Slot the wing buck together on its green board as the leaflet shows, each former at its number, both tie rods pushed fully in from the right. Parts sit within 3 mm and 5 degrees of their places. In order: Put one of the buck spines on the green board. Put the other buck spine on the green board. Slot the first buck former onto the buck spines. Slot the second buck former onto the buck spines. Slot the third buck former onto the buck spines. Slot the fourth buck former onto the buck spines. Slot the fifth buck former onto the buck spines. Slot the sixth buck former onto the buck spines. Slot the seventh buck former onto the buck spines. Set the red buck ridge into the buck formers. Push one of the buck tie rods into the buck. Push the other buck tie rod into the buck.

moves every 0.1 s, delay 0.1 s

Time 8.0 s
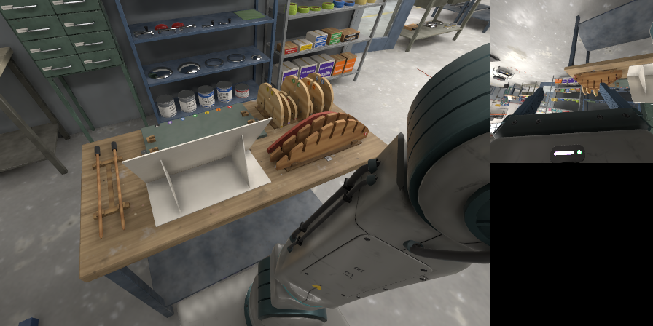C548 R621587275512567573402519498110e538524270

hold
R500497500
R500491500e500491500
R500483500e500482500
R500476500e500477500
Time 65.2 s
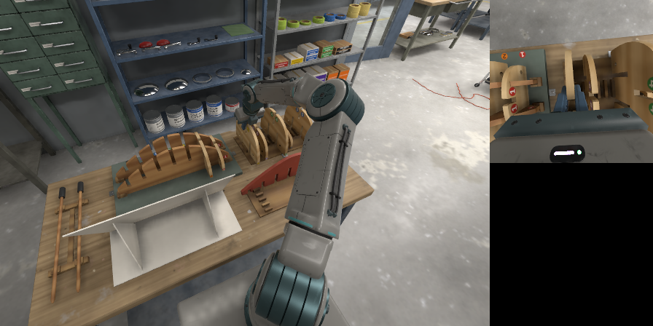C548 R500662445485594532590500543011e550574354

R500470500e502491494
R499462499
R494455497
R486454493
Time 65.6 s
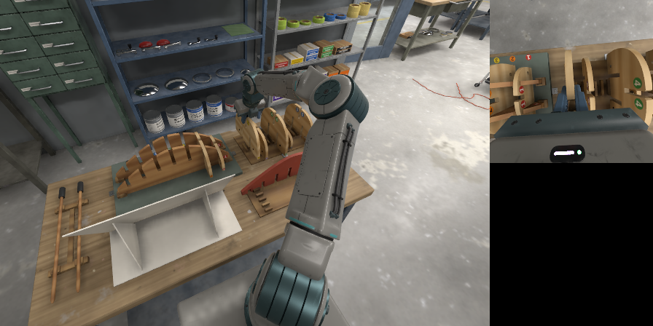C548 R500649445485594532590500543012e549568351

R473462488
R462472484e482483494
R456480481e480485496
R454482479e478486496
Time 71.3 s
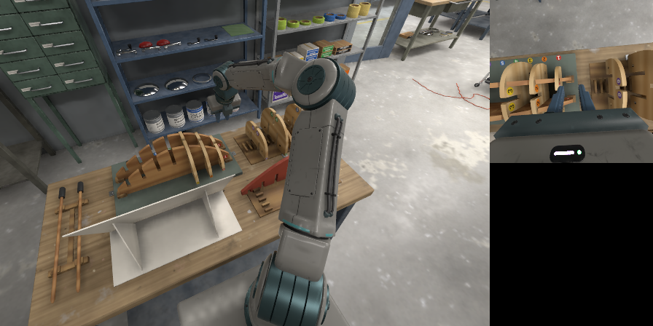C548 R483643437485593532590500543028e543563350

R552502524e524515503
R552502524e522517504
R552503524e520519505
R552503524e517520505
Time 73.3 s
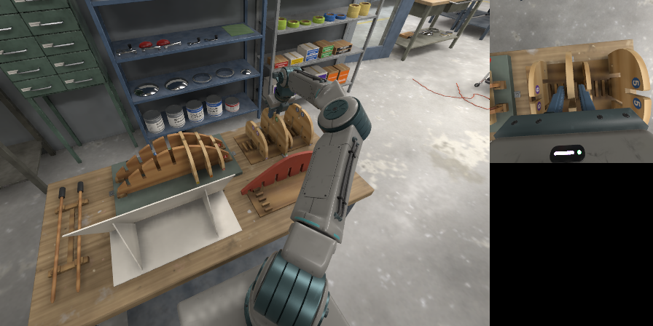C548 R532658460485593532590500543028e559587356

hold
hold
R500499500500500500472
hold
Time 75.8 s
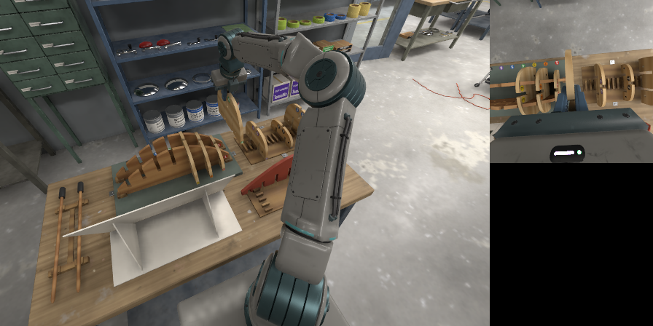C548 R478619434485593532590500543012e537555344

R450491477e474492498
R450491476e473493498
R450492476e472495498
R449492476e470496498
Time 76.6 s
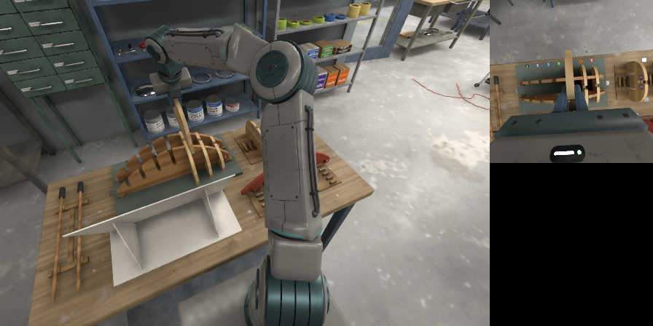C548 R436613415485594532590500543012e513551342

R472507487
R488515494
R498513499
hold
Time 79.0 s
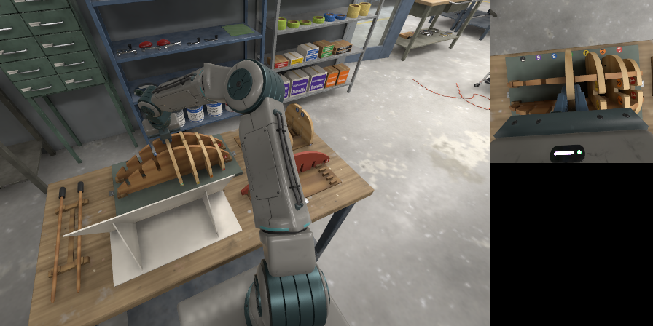C548 R426653410485594531590501543012e505563351

R500515499e497506504
R500510499
hold
R501501500
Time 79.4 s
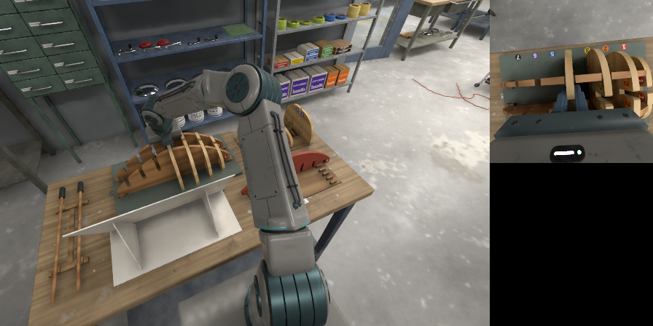C548 R425657410484594532590500543012e504565352

hold
hold
R500502500500500500516
hold
hold
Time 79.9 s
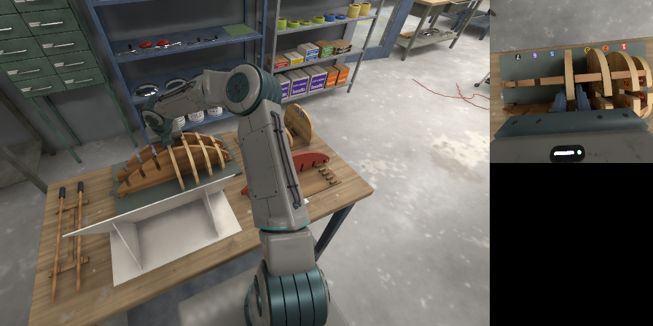C548 R426658410484594531590501543028e504565352

hold
R500493500
R500483500
R502470501
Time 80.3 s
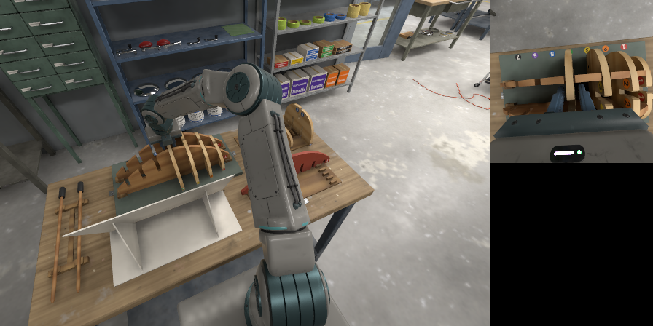C548 R425655410484594532590501543028e505564351

R507460502
R518462506e519484491
R535476510e529487494
R549490514e535491496
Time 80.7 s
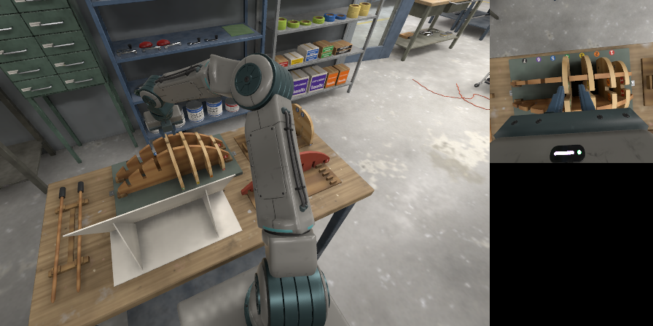C548 R433641412484594532590501543028e513557348

R553498516e536493496
R553500516e535496496
R553501516e535498496
R553501516e534499496
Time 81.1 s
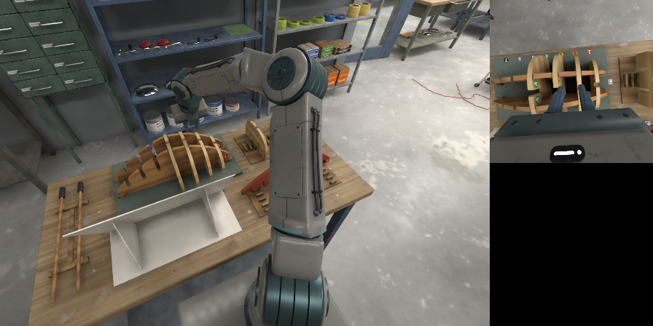C548 R455640419484594532590501543028e527555346

R553501516e533500496
R553502516e532502496
R553503516e532504496
R553503516e531506496
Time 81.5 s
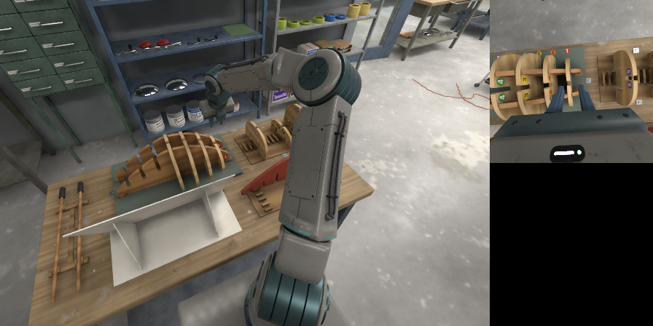C548 R477641426484593532590501543028e541556344

R553503516e530508496
R553503516e529509496
R552503516e528511497
R553504516e527512498
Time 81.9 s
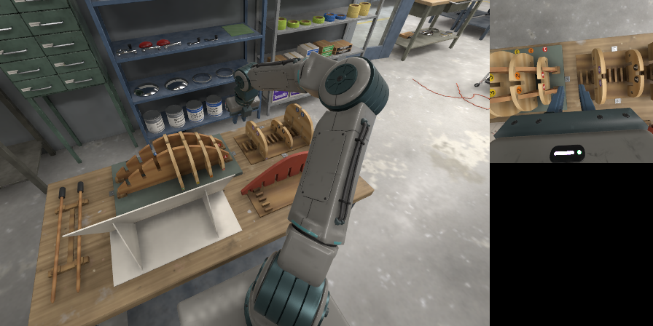C548 R499642433484594532590501543028e553560343

R553505516e526514498
R553506516e524515498
R552506516e523517499
R552505516e521518500
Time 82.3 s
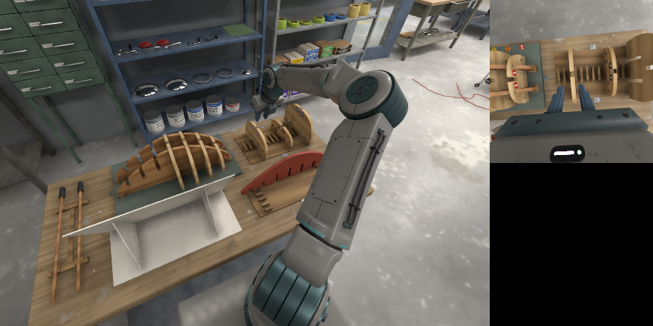C548 R522644439484594532590501543028e564566342

R552506516e520519501
R552506516e518521502
R553506516e516522503
R553507516e513523504
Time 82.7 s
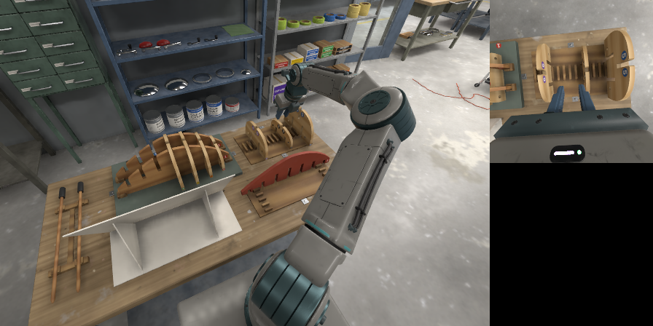C548 R543647446484594531590501543028e572575343

R553506516e511524506
R551507516e508526508
R550507516e504529511
R540511513
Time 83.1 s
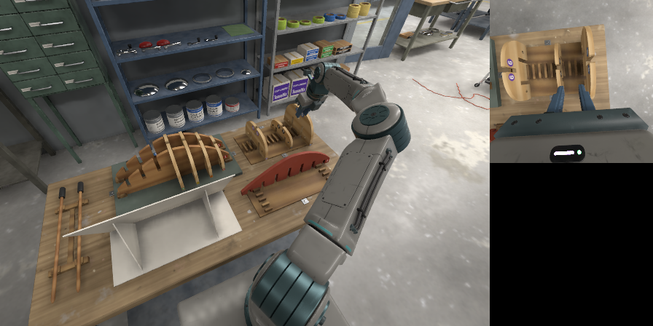C548 R565650453484594531590501543028e575586347

R525517508
R511516504
hold
hold
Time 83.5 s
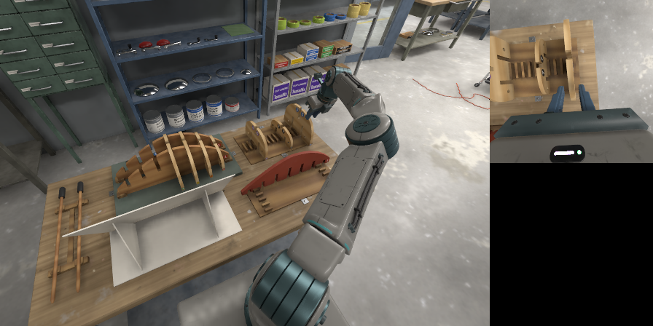C548 R572656455484594532590501543028e575592349

hold
R500500500
R500505500
R500513500
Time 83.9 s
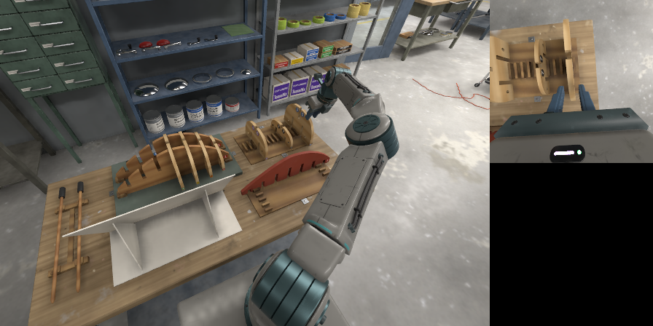C548 R572656455485594532590500543028e575592349

R500519499
R500519500
R500517500
R499515500
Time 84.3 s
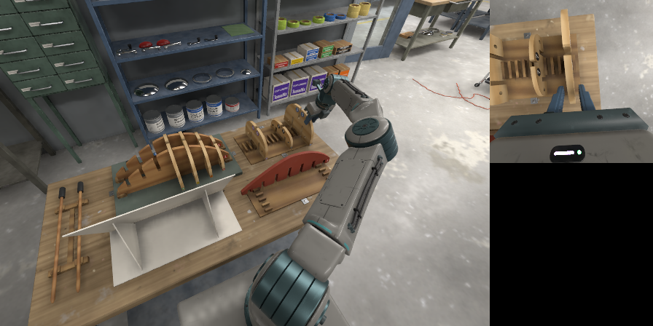C548 R572664455484594532590501543028e576596349

R500511500
R500505499
hold
hold
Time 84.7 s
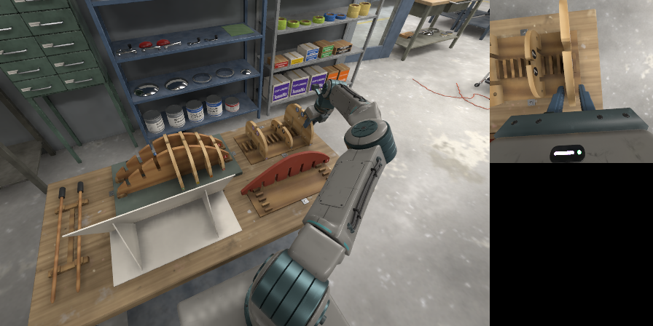C548 R572667455484594532590500543028e576597349

hold
R500500500500500499472
hold
R500500500500500500500
hold
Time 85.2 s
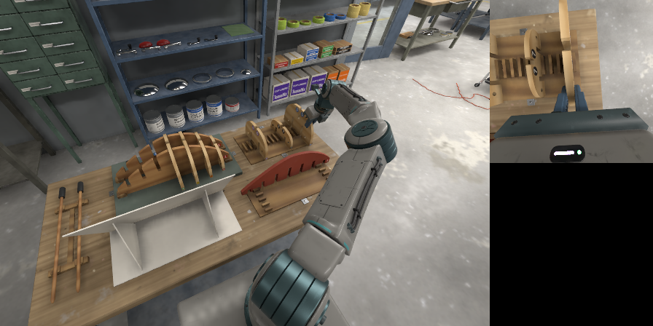C548 R572667455485594532590500543011e576596349

R500495501
R499486500
R499472500
R500460500
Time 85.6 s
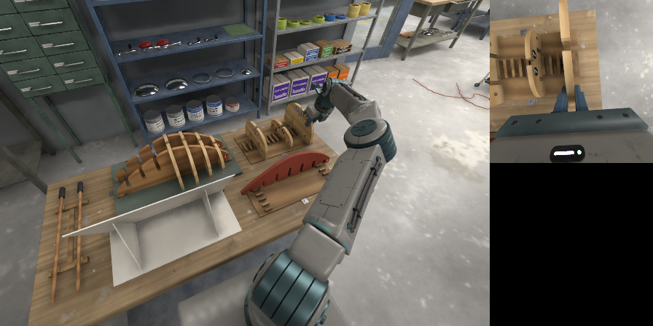C548 R572663455485594531590500543012e575594349

R495453498e497480495
R487451495e498475492
R474457490
R461470484
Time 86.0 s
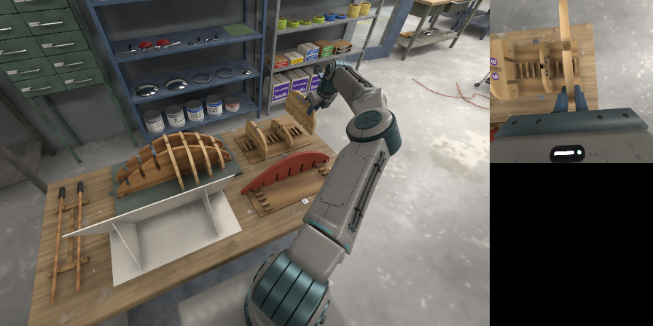C548 R569645453485594531590500543012e574584346

R452482480
R449488478
R448489478e493473487
R448490479e491476489
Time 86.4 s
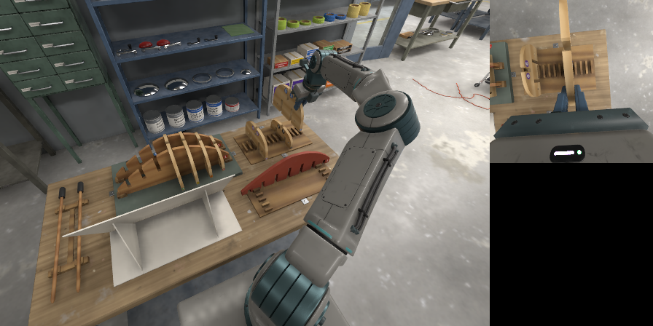C548 R549637445486594532590500543012e571570340

R448489479e487476491
R448489479e484476492
R447489478e482477492
R448490478e480479493
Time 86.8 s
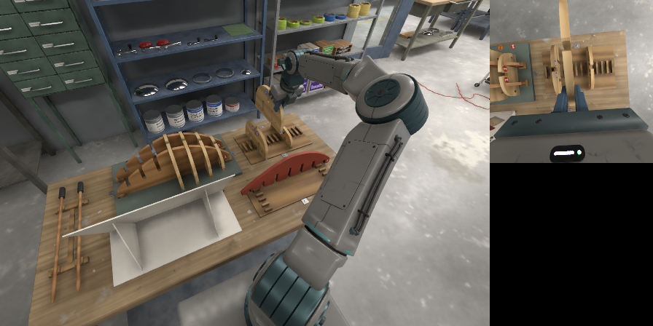C548 R527633437485594532590500543012e565560336

R448490478e479480494
R448490478e478481495
R448490477e477482495
R449492476e476484495
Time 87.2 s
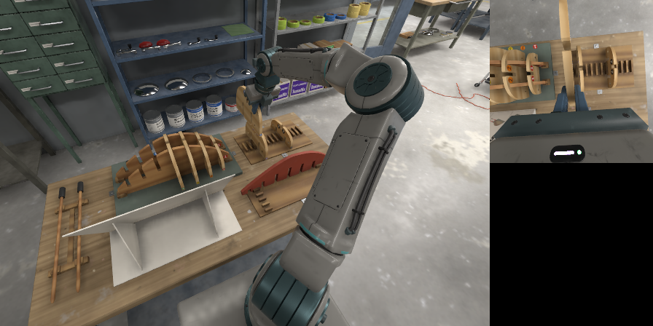C548 R505629427485594532590500543012e555552334

R449492476e475485496
R449492476e475486496
R449492476e474487496
R449493475e473489497
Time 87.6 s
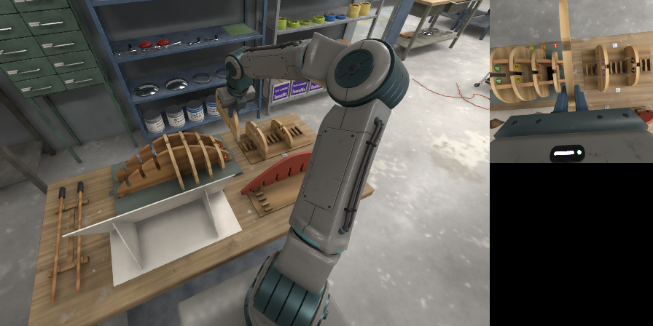C548 R484626417485594531590500543012e544546332

R449494475e473490497
R450494474e473491497
R450494474e472493498
R450494473e472495498
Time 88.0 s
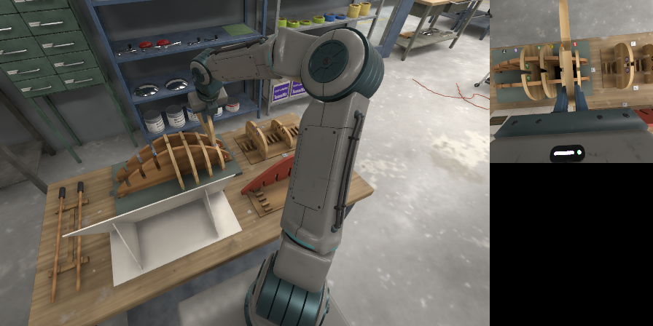C548 R463624406485594531590500543012e533542331

R449495473e471496499
R450494474501500501500e470498500
R450494474e470500501
R450494474
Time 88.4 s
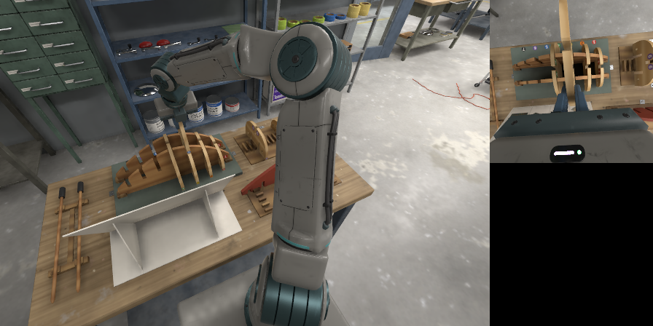C548 R442622395485594532591500542012e520541331

R453498475
R459506479
R471514485
R485520492
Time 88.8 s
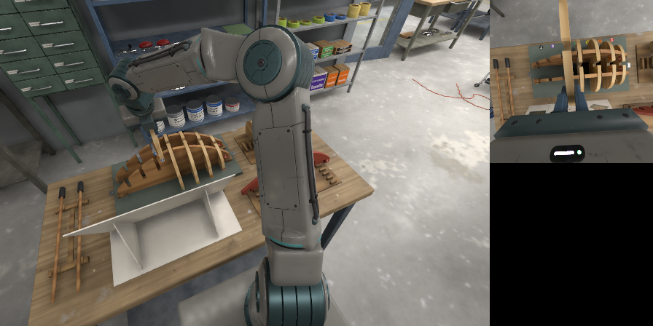C548 R423623386485594532590500543012e509543333

R496518497
R501509500
hold
hold
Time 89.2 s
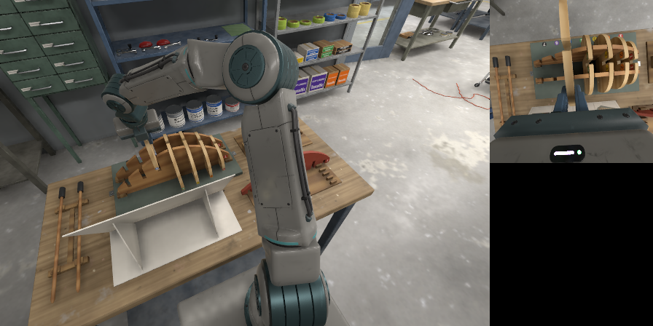C548 R421629384485594531590500543012e507544334

hold
R500499500
R500503500e500503504
R500510500
R501519500
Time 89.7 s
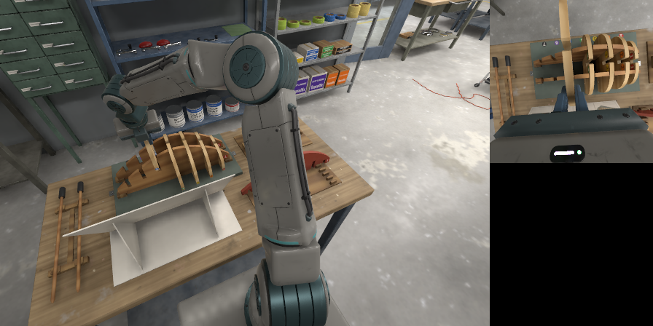C548 R421631384485594532590500543012e507545335

R500525500
R500528499
R500528500
R501525500
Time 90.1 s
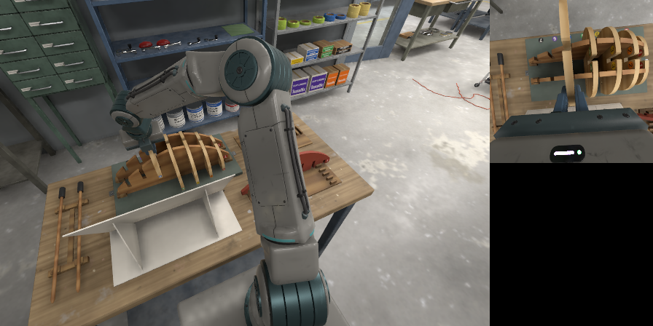C548 R421642384485594531590500543012e504548338

R500519499
R500516500e497507507
R500517500
R500523501
